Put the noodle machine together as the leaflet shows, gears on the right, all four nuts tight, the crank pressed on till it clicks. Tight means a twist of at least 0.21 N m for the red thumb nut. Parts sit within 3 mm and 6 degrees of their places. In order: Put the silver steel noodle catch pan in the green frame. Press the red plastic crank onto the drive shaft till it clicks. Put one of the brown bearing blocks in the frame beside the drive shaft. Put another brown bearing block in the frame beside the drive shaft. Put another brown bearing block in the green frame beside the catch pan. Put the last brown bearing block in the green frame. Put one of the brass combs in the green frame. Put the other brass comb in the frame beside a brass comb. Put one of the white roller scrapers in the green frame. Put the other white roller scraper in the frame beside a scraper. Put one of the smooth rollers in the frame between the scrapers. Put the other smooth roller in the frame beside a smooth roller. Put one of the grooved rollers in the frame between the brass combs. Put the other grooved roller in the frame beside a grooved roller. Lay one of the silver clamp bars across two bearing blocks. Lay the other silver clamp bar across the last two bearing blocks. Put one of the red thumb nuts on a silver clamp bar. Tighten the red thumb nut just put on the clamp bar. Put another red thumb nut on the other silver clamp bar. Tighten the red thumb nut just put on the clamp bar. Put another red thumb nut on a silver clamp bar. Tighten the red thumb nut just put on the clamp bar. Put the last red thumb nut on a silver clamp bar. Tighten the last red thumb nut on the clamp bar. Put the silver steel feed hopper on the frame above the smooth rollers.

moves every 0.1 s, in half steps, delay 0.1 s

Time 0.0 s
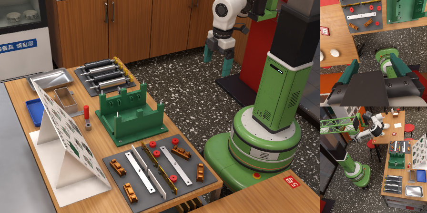C537 R566691561500600500447500585094e517617630

hold
R500506500
R500520500e500518500
R501536502e500536500
R501544502e500546500
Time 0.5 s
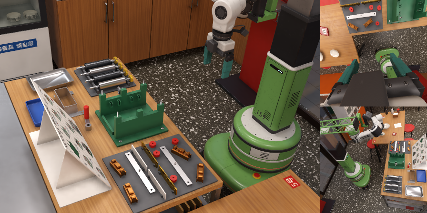C537 R566694561500600500447500585094e517618629

R500540500e500542500
R500530500e501534502
R500514500e501518502
hold
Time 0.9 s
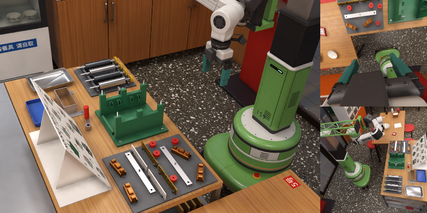C537 R566702561500600500447500585094e517627630

hold
hold
hold
hold
Re494516496
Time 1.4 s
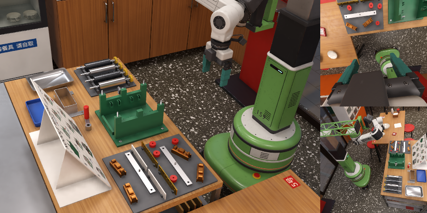C537 R566702561500600500447500585094e517628630

Re481542494
Re476562488
Re475570486
Re478570484
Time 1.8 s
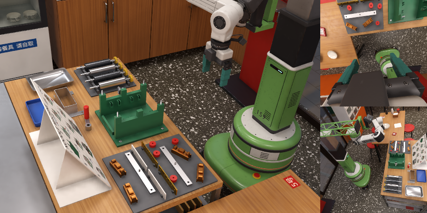C537 R566702561500600500447500585094e514635629

Re482572482
Re484574481
Re488568481
hold
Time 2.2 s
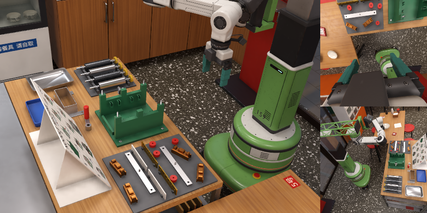C537 R566702561500600500447500585094e510650625

hold
hold
B500499500
B499494499
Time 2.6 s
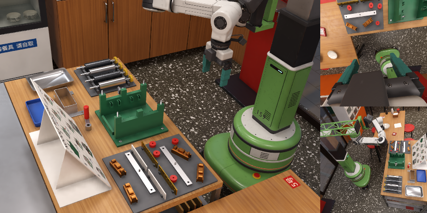C537 R566702561500600500447500585094e509655624

B498486498
B497477498
B496470497
B495463495
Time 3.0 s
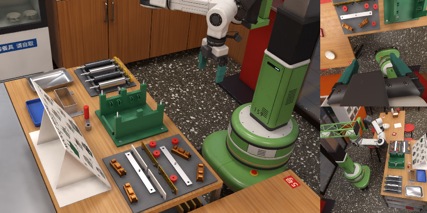C537 R562702568500600500448500585094e506655630

B494456495
B493451494
B492447493
B492444494
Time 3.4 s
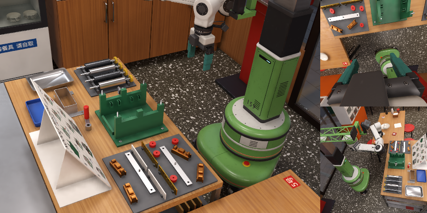C537 R552702589500600500449500586094e498655650

B492443494
B492443493
B492444493
B492446493
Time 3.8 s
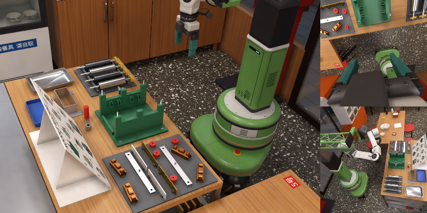C537 R540702615500600500451500587094e487655677

B493449494
B494454495
B495461495
B495468496
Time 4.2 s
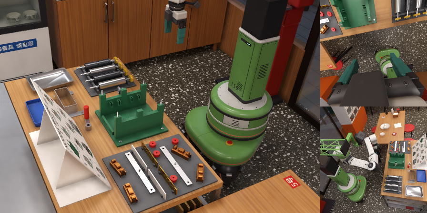C537 R531702634500600500452500588094e478655701

B496475497
B498483498
B499492499
hold
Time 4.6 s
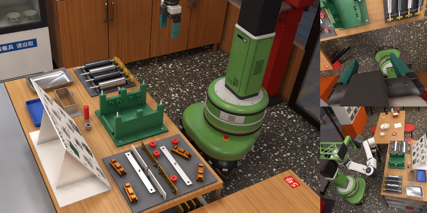C537 R526702646500600500453500588094e473655713

hold
hold
hold
hold
R482506505501492502460
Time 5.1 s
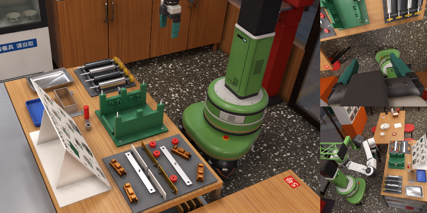C537 R526702647500600500453500588094e473655714

R460514509504484503460
R432524517506474504460e493498548
R409530520507462505500e494496559
R389536525508456507460e493516564
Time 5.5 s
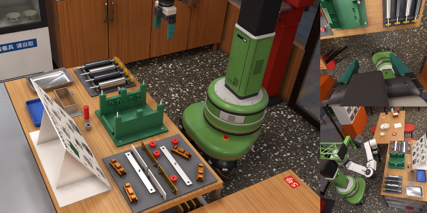C537 R518705649498600503444497583087e472656719

R380540528509452509460e497502564
R375542528507450510460e501498563
R374540526506450512460e500514556
R374542526505450513500e500528549
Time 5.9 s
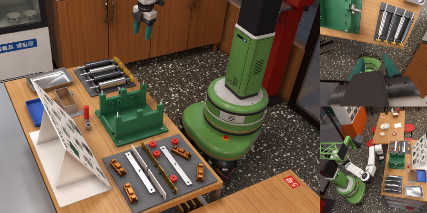C537 R494713654492599507420489559051e472657732

R374542526505448513500e501528551
R373542525503448514500e503530550
R374542522502450513500e504530543
R377546523500450513500e506540542
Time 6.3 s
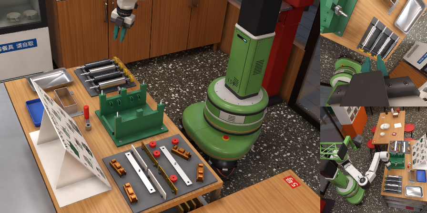C537 R470721659482598506406481529021e472663743

R379550522500450513500e505548540
R380556521498452514500e507546535
R384562519497454515500
R390570518496456513500
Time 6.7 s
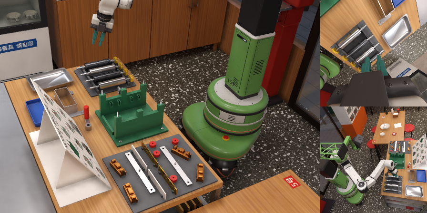C537 R442733665472596498404472491020e473671751

R400580515497458511500
R417592513496464509500e506552504
R435600509496472509500e507556496
R460596505496484506500e507554492
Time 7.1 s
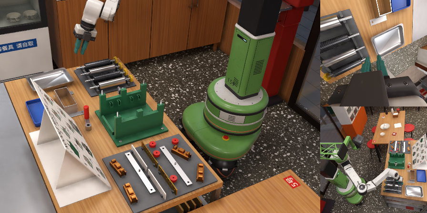C537 R422747668468594488412466466020e475682754

R482586500e505548488
R491560496499498503500e504538487
R495542494e505530488
R495524496498500501500e503516492
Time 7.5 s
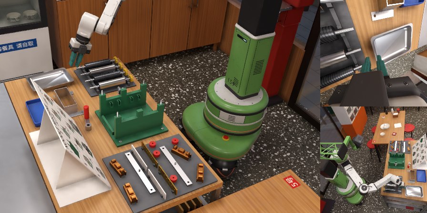C537 R415767669467593483417463458020e476691751

R496514497
R499506498
hold
hold
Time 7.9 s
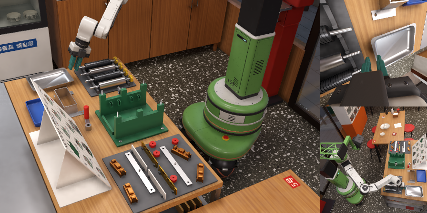C537 R414771669467593483417462458020e476694750

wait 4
R500498500
hold
R499498503
hold
hold
hold
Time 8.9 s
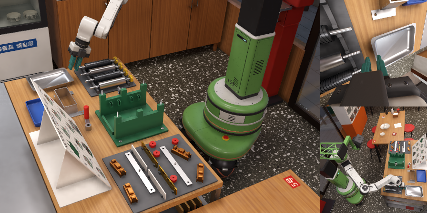C537 R414771669467593483417462458020e476694750

R488512504500492500500
R476526506500486500500
R474540502500488500500
R478544496500494500500
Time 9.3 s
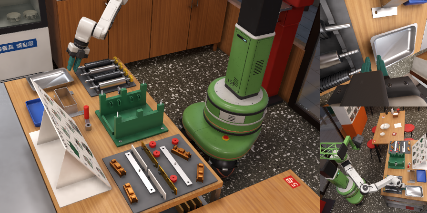C537 R411773670468593481420463454020e476695749

R484540495
R488530495
R494516496
hold
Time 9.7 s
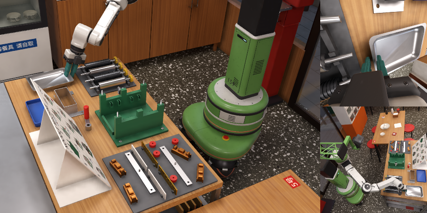C537 R407782669468593480421463452020e477699744

hold
R500500500500500500480
hold
hold
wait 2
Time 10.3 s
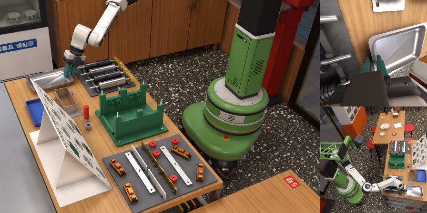C537 R407782669468593481421463452020e477700743

hold
hold
hold
R500496500
R500480500
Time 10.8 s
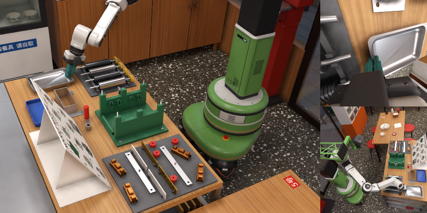C537 R407782668468593481421463452007e476700743

R500456500
R502422499e489452522
R504394498e490436528
R512376496e490428530
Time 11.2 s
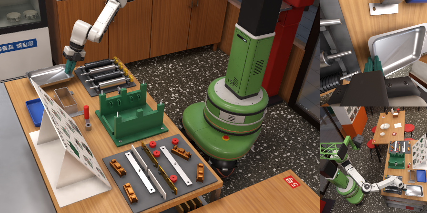C537 R407776668469593481421463452007e475695746

R523370493e492422529
R545376488
R565386482
R591408476
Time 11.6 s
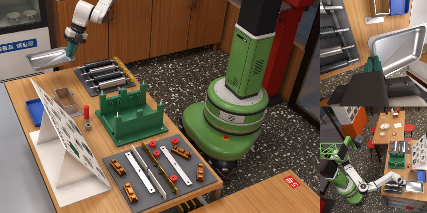C537 R413749667468593481421463452007e474679752

R609434471e502460517
R623464468500500500500e502476508
R627484467e496492497
R630496465498502501500e495502487
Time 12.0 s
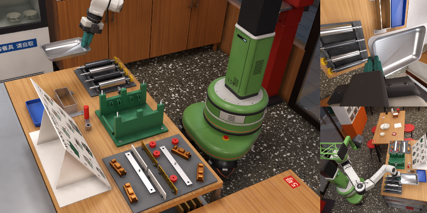C537 R434734661468593481421463452007e475671755

R632498464e492502475
R633500466
R633500466
R632500464500500500500
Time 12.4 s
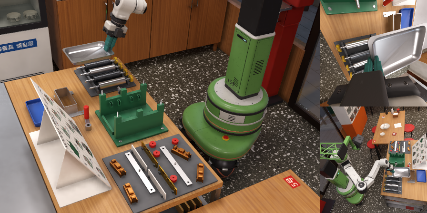C537 R461734654467593481420462453007e473671750

R630500460
R625500450e491508395
R619500439500500500500e496504378
R617498435500502500500
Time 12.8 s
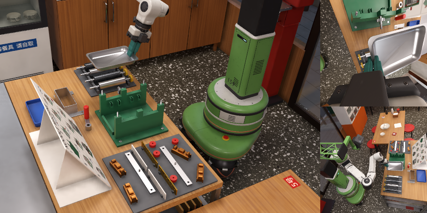C537 R488734645467593482420463453007e471674734

R622498440
R624498448
R626498456
R629498467498500501500e546478371
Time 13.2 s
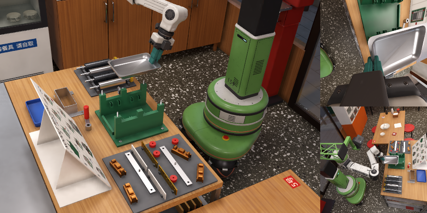C537 R513734633467593483419463454007e474676706

R632500477e557458370
R631508489e568452378
R625524499e571484389
R598558506500500500500
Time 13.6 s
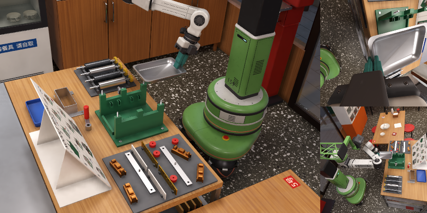C537 R541735627467593482419462455007e485670679

R570596509
R542618508e534578469
R524620503e529576483
R512608501498502501500e520568494
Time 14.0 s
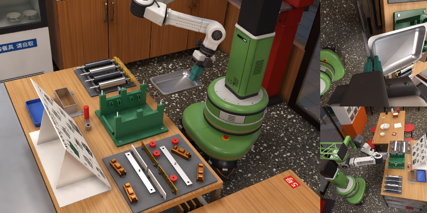C537 R557753629467593483419463455007e496681665

R504590500e516560501
R500564500498500501500e509552509
R500544500
R500526500
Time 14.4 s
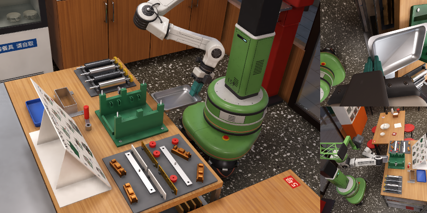C537 R559771629467593483419463455007e500694665

R500514500
hold
hold
R497498499
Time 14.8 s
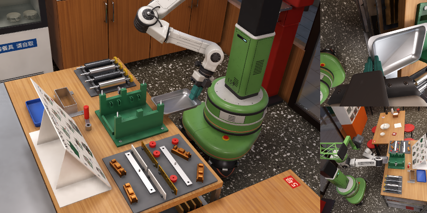C537 R559777629467593482419463455007e500698666

hold
hold
hold
R487498493
R471496483500500500500
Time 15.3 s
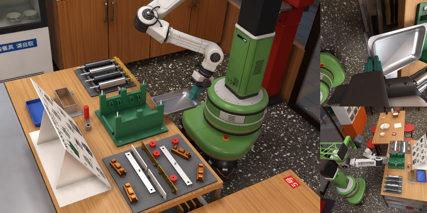C537 R558777629467593482419463455007e500697666

R450496472
R434498464e468476525
R424498458e468472525
R418498454e469474527
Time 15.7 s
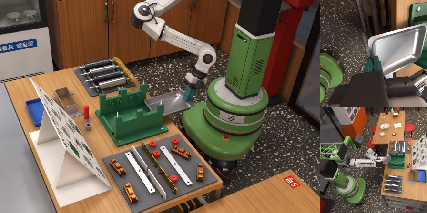C537 R549777623468593483418464455007e495694670

R418498454e474478524
R416498455e479478520
R418498454e481480519
R419500456e484484517
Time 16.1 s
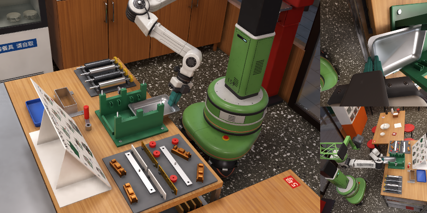C537 R532777614468593483418464455007e490689675

R422498457e488486513
R429498462e494488505
R447498471e496492505
R462498479e498494501
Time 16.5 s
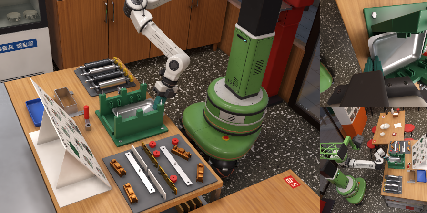C537 R515777605468593483418464455007e487687677

R478498487
R487498493
R494496496
hold
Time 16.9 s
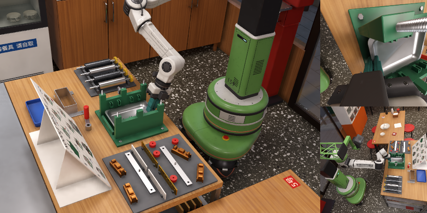C537 R509777602468593483418464455007e487686678

hold
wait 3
R502498499500502500500
R502500499
R502504499
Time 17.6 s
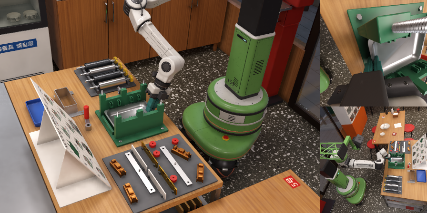C537 R509777602468593483418464455007e487686678

R501506502
R500506500
R500504500
hold
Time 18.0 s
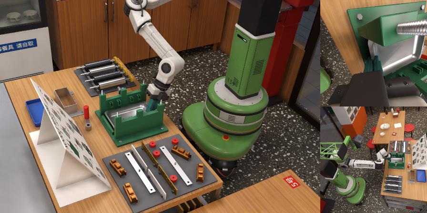C537 R509778601468593483418464456007e488687677

hold
hold
R500498500500500500514
R500498500500500500511
hold
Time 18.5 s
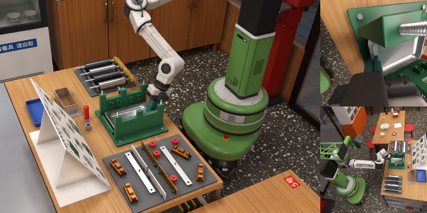C537 R509779601468593483418464456007e488687677

hold
hold
hold
R504492503
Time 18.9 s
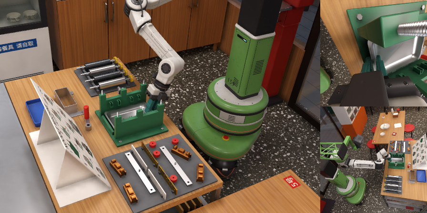C537 R509779601468593483418464456018e488687677

R507478505
R511456508501504497500
R514434509502510495500e489458505
R514416509505526488500e493448499
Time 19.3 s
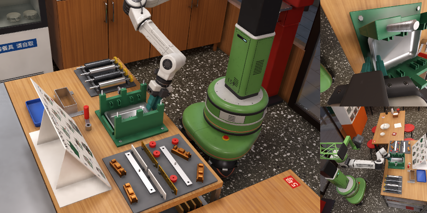C537 R511772602469594484417465457018e487685678

R511404508509550478500e493452504
R508400507510566470500e494460505
R507400505506568468500e490464512
R506410504502562470500e487470518
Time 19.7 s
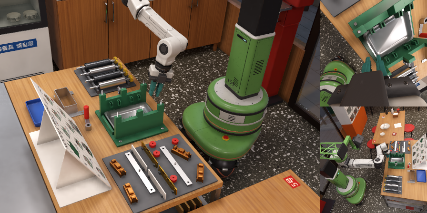C537 R513753604482598497402481489018e485675679

R505424502500554473500e487478518
R504442500499542480500
R504462500498528487500
R503480501499514494500
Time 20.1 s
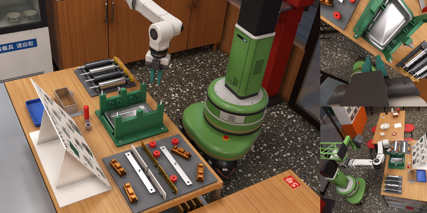C537 R514738604498600500403498524018e483670683

R500490500501506497500
hold
hold
hold
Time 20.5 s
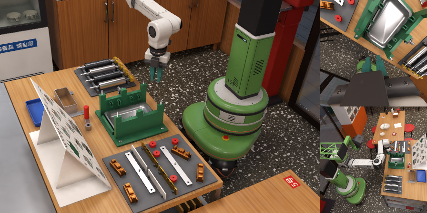C537 R514736604500600500404500529018e482669684

B501501500
B503507500
B506517500
B510525500
B514533500
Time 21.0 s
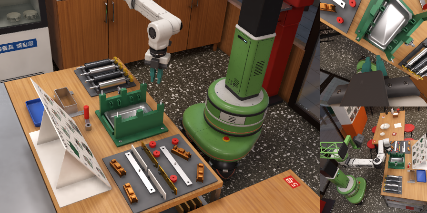C537 R515736600500600500404500528018e483669680

B517540500
B519547500
B521553500
B523557500
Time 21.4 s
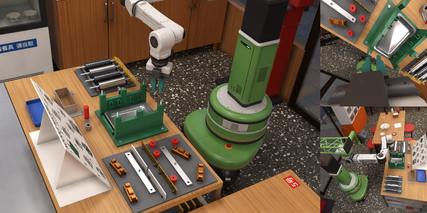C537 R516736585500600500404500528018e484669661

B524560500
B525562500
B526563500
B526563500
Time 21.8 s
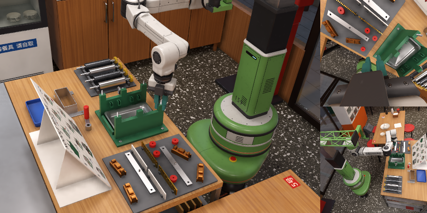C537 R519736557500600500404500528018e487669633

B524561500
B523558500
B522553500
B519548500
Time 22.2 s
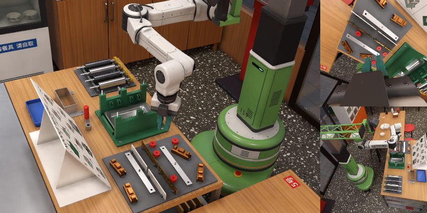C537 R522736525500600500404500528018e490669604

B516541500
B514534500
B511526501
B507517500
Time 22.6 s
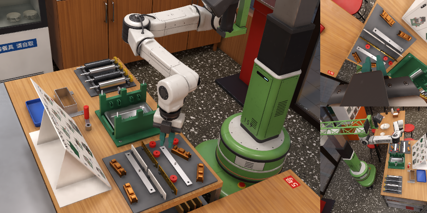C537 R524736505500600500404500528018e492669584

B503508500
hold
hold
hold
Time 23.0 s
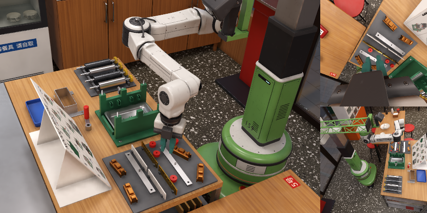C537 R525737500500600501404500528018e493669579

hold
hold
R486500512498514501521
R467500528496530502500
R444502549495552503500
